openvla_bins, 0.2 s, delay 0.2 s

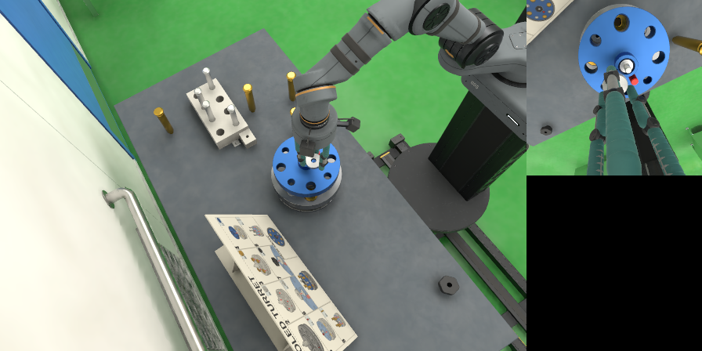R 133 -43 1017, 11 42 90, -68 -63 38, 41. Base. Camera 1122, -11 -42 -90

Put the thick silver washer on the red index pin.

126 126 131 128 127 127 68 128 128 128
